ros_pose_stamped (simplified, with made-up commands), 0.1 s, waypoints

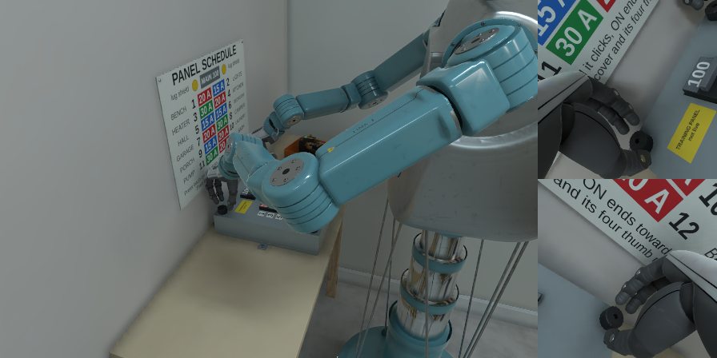R 544 -101 90, 3 -1 -100, 99 -17 3, 30, tips 15 24 124, 24 69 125, 6 69 125. L 543 108 91, 3 0 -100, -91 41 -3, 30, tips 15 -24 124, 24 -69 125, 7 -69 125. Base. Camera 137 806 631, 32 -80 -51, -94 -35 -3
right_pose: {position: {x: 0.5443, y: -0.1011, z: 0.0896}, orientation: {x: 0.764, y: 0.645, z: 0.011, w: 0.013}}
right_gripper: {position: 0.0300}
right_thumb: {thumb_x: 0.0149, thumb_y: 0.0244, thumb_z: 0.1238}
right_index: {index_x: 0.0240, index_y: 0.0694, index_z: 0.1254}
right_middle: {middle_x: 0.0062, middle_y: 0.0694, middle_z: 0.1250}
left_pose: {position: {x: 0.5428, y: 0.1083, z: 0.0908}, orientation: {x: -0.543, y: 0.840, z: -0.008, w: 0.012}}
left_gripper: {position: 0.0303}
left_thumb: {thumb_x: 0.0150, thumb_y: -0.0241, thumb_z: 0.1243}
left_index: {index_x: 0.0242, index_y: -0.0694, index_z: 0.1253}
left_middle: {middle_x: 0.0066, middle_y: -0.0694, middle_z: 0.1247}
base: {forward: 0.0000, left: 0.0000, turn_left: 0.000}

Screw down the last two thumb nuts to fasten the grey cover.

right_pose: {position: {x: 0.5455, y: -0.1019, z: 0.0902}, orientation: {x: 0.470, y: 0.883, z: 0.006, w: 0.015}}
right_gripper: {position: 0.0294}
right_thumb: {thumb_x: 0.0142, thumb_y: 0.0243, thumb_z: 0.1239}
right_index: {index_x: 0.0245, index_y: 0.0686, index_z: 0.1254}
right_middle: {middle_x: 0.0062, middle_y: 0.0688, middle_z: 0.1250}
left_pose: {position: {x: 0.5442, y: 0.1086, z: 0.0909}, orientation: {x: -0.818, y: 0.575, z: -0.014, w: 0.010}}
left_gripper: {position: 0.0299}
left_thumb: {thumb_x: 0.0156, thumb_y: -0.0243, thumb_z: 0.1235}
left_index: {index_x: 0.0242, index_y: -0.0691, index_z: 0.1253}
left_middle: {middle_x: 0.0066, middle_y: -0.0695, middle_z: 0.1247}
base: {forward: -0.0001, left: 0.0003, turn_left: 0.000}
